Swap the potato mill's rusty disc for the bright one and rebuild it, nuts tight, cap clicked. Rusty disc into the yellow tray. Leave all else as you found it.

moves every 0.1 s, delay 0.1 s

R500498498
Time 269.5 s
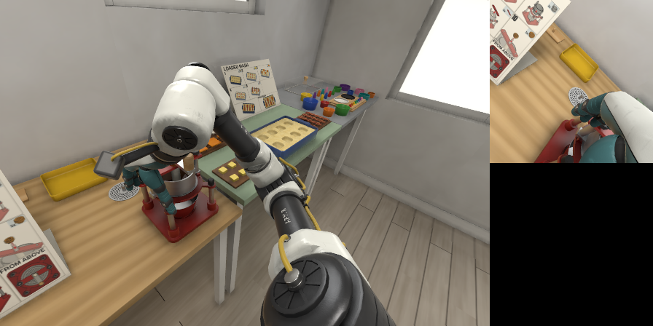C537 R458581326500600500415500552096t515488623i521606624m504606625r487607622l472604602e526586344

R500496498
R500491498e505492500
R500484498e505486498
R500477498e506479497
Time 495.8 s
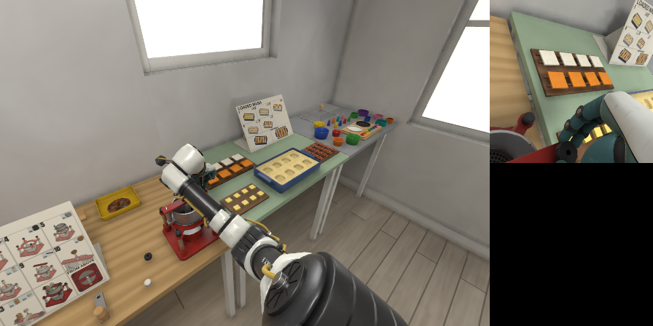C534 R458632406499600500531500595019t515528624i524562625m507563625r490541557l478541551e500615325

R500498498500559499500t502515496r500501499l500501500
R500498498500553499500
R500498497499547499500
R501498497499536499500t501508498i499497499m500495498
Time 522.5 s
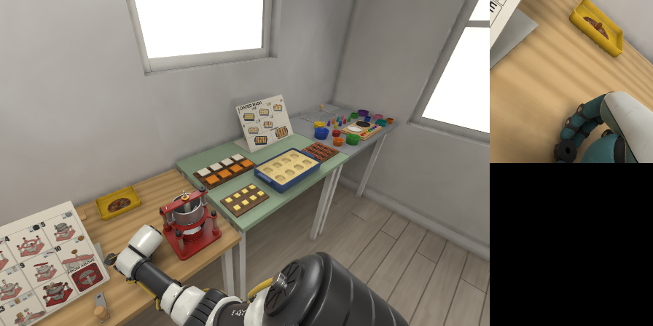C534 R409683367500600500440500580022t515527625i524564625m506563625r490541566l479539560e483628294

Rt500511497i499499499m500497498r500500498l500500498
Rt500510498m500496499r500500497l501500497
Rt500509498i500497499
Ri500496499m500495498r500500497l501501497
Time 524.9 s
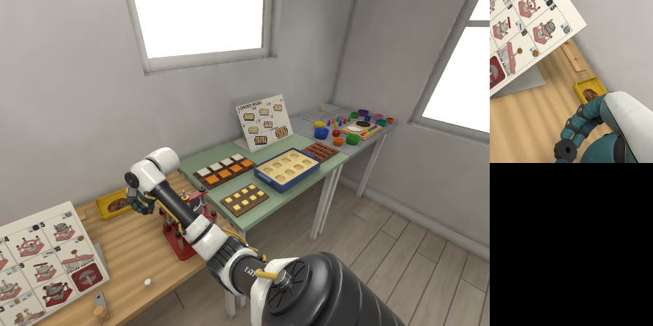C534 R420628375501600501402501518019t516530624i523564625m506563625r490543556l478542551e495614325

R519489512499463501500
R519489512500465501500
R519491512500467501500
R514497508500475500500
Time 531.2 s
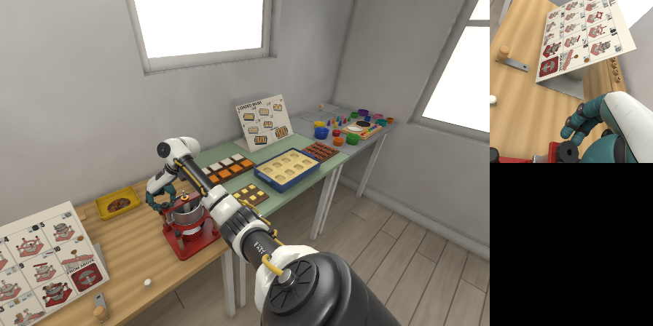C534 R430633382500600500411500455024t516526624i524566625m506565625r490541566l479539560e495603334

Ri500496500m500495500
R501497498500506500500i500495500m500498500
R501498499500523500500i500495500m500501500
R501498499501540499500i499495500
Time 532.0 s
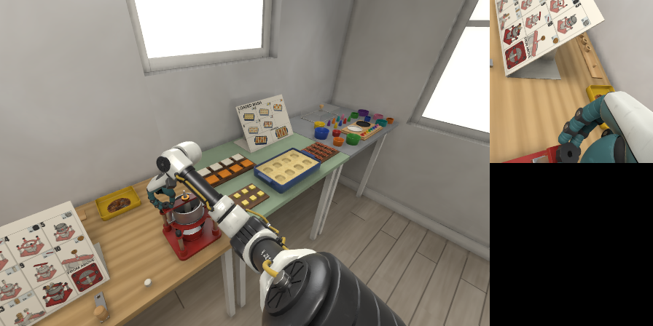C534 R430632382501600500403501523019t515527624i524559625m507563626r490540565l479539559e506616326

R500499499500559500500m499490496r500500497l501501497
R501498499500558500500r500500497
R501499499501560499500r500500497l500500498
R501499498501560499500r500500497l500500498
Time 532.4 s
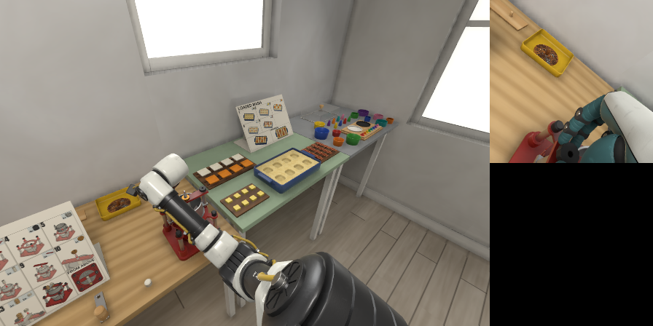C534 R430632382499600499449500586018t516527624i524558625m506563626r490540562l479540555e492623313

R501499498500561499500
R501499498500561499500r500501497l500501498
R501499498499560498500
R501498497500556499500t500509498i499496499m500493498
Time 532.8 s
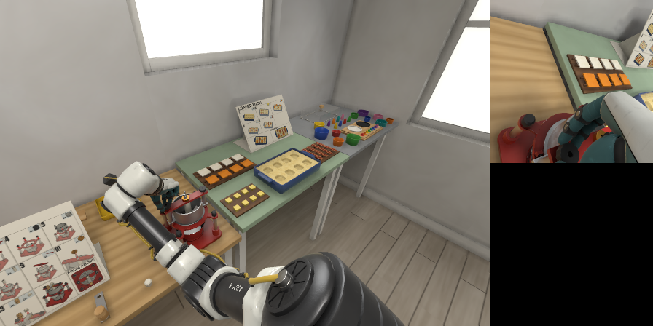C534 R430632383499600500530500595018t516527624i524558625m506562626r490541558l479540553e474616308

R501498497500536499500t500503499i500499499m500498499r500499501
R500498497500511499500t500499500i500501500m500501500l500499501
R500499497499480499500t500497500i500503500m500503500
R500499497499456500500t500495500i500505500m500504500
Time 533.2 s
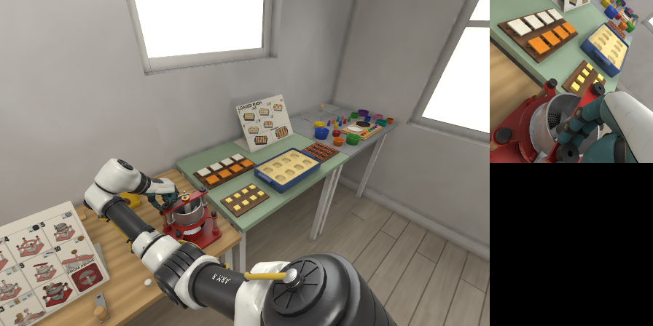C534 R430632382500600500564500577021t516526624i524560625m506565626r490540559l478540553e470612308

R501498498500444500500t500493500i500511500m500508499r500500502l500500503
R501497499500441500500t500498500i499511500m500506499l501500504
R500498499500439500500i499507500m500503499r500501504l501499503
R499498499500440500500i500501500r500500504l501499503
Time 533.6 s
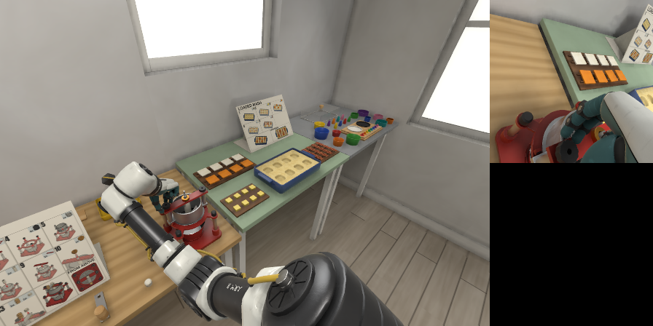C534 R430632383501600500493500600035t516521624i524572625m506572625r490540561l479539556e485622310

R499498499500441501500m500499500r500501503l500500502
R500498499500441501500r500500502
R500498498499441501500i500499500r500500502l500500501
R500497498499441501500l500500501
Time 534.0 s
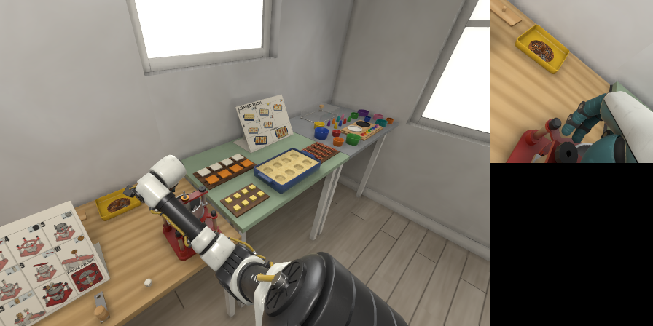C534 R430633382501600501423500563034t516522624i524571625m506571625r490540565l479539559e503620322

R500497498499442501500
R500497499499444501500t499504500i500495500m500496500
R500497499499445500500
R500497499499448500500t500504500i500495500m500495500
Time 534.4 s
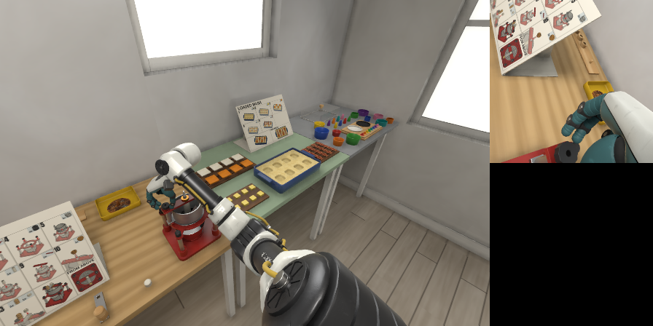C534 R429633382501600501401501490029t515524624i524568625m506569625r490540566l478539560e501609332

R500497498499465501500t500498500i500495500m500495500
Rt500498500i500495500m500496500
Ri500495500m500495500
Ri500495500m500495500
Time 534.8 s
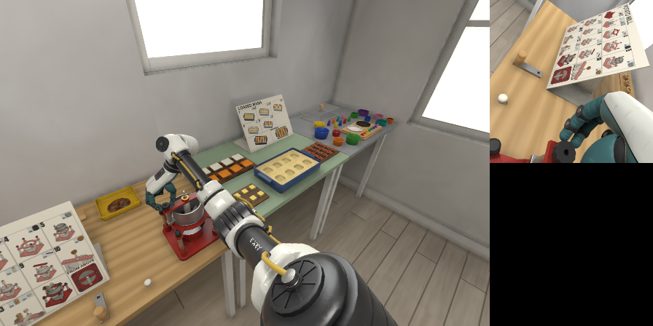C534 R430633382500600500413500451024t515523624i524562625m506563625r490540566l478539560e495603334

Ri500499500m500495500
Rm500495500
Rt500506499i499496499m500499499
Rt501512498i499493498m500497498r500500497l501501498
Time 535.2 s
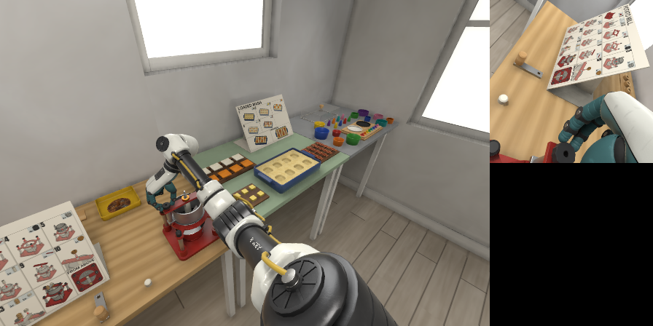C534 R430632382500600500413500452022t515523624i524561626m506559626r490540566l478539560e495603334

hold
R502498498t501511498i499493498m500495498r500500497l501500497
Rr500500497l500500498
Rt501511498l500500498
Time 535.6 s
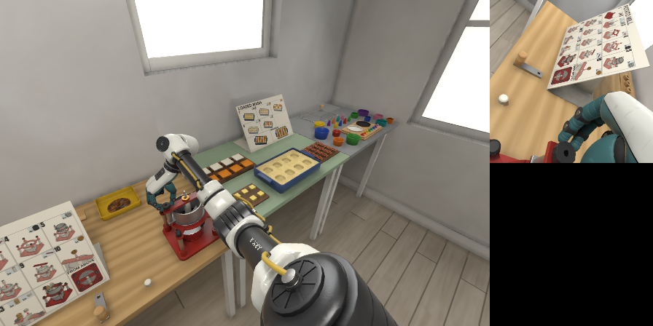C534 R430632382500600500412500452020t515525624i525560626m506560625r490540562l479539556e495603334

Ri498493498m499494498r500500497l500500498
Ri498492498r500500497l500501498
Rt501512497l500501498
R501498499500509500500m500494497r500501497l500501498
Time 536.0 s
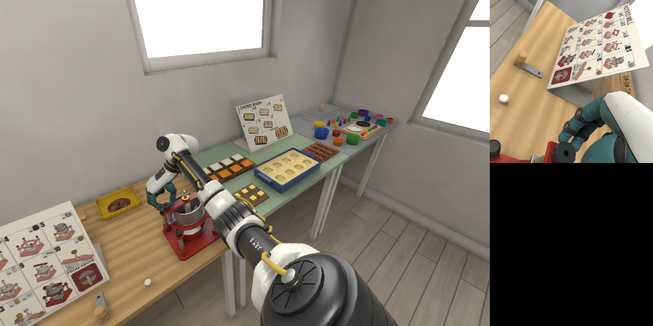C534 R430632382500600500412500452019t515525624i524560626m506559625r490540559l479540554e495603334

R501499499500528499500t502513497i498492497l500501498
R502499499500545499500l500501498
R502498498500553500500t503515497i498491497m500493497r499501499
R501498498501555501500
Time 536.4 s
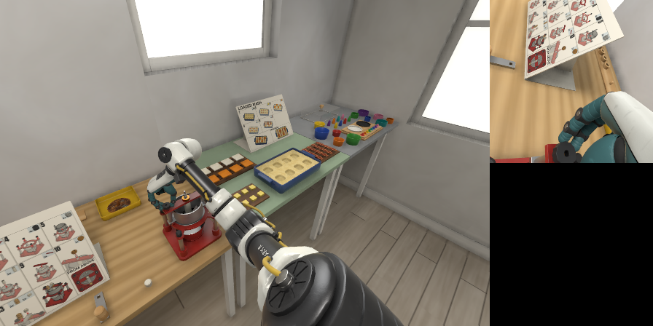C534 R430632382501600500400501501019t514525624i524560626m506560625r490541557l478542551e505611330

R500499498501557500500r499502499
R500499498501559500500
R500499498500560500500
R500499498500560500500
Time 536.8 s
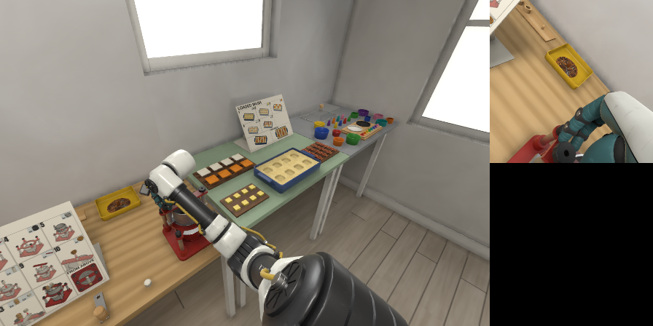C534 R430632382500600500430500571019t514526625i524560626m506560625r490543556l478542551e500621319

R500499498500560499500
R500499497501560499500
R500499497501561499500
R499499497500561499500
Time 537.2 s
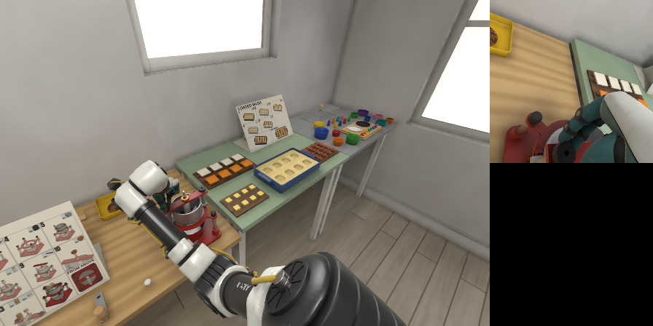C534 R431632383499600500505500600019t514526625i524560626m506560625r490543556l478542551e481621308

R499499497500560499500
R499498497500552499500t502509498i499494498m500496498
R499498497500531499500t500501500i500499500m500499500
R499498498500503499500t500498500i500502500m500502500
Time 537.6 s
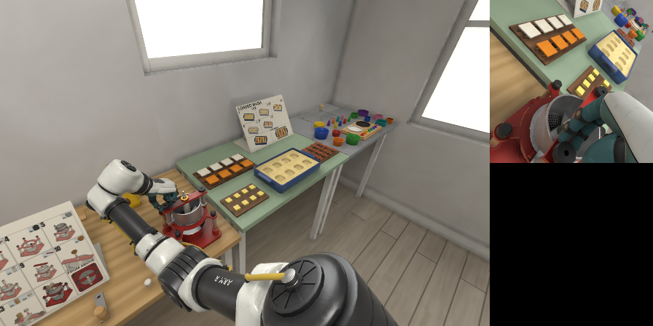C534 R431632383500600500566500575020t514525625i524561626m506561626r490543556l478542551e468610309

R500499498500472499500t501496500i500504500m500503500
R500499498499451500500t501493499i500511499m500510499r500499501l500499501
R501498498500442500500t501496500i499510499m500511499r500499502l500500503
R501497499500440500500t500501500i499506500m500508500r500498506l501498505
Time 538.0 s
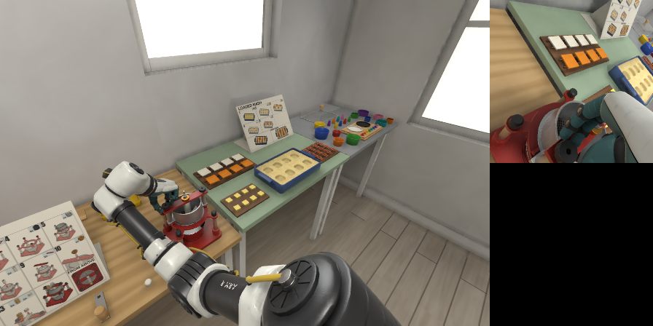C534 R431633382500600499518500598036t515519624i524570625m506570625r490542557l478541552e478619308

R500498499500440500500i500501500m500502500r500499504l500499503
R499498499500440500500t500503500i500499500m500499500l501498504
R499498498500441501500r500498503
R500498498500442501500m500499500l501499503
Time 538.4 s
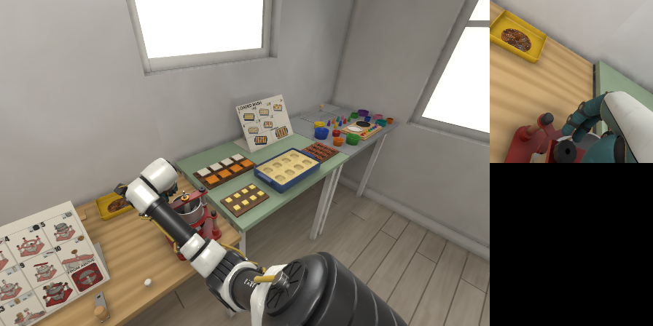C534 R430633382501600500439500580034t515522624i524571626m506572625r490540562l478539557e497622316

R500497498499442501500r500499503
R500498498499441500500
R500497498499442500500
R500498499498444501500t500505500i500495500m500496500r500501502
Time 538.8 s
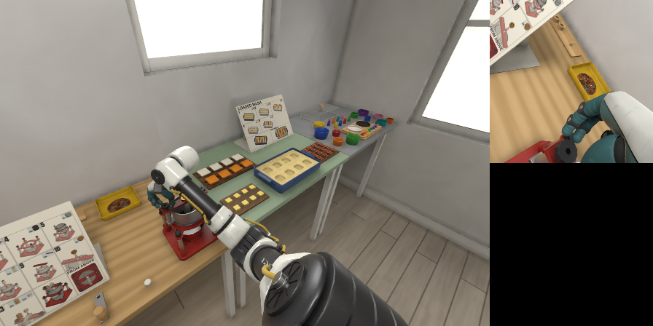C534 R430633382501600501402501522033t515523624i524571626m506571625r490539565l479539559e505616326

R500497499498446501500
R501497499499453501500t500505500i500494500m500496500
R500497498499471501500t500504500i500494500m500496500
Rt500499500i500494500m500496500
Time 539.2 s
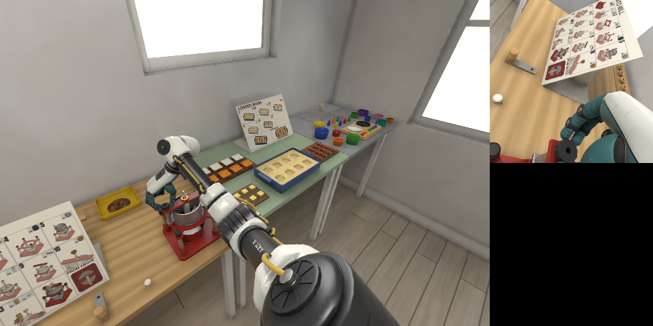C534 R430633382500600500412500453023t515527625i524565626m506566625r490540566l479539559e495603334

Ri500499500m500496501
R501497498501507500500m500496500
R501498499501524500500m500495500
R501499499500541499500t500506499i500495499m500498499r500500499
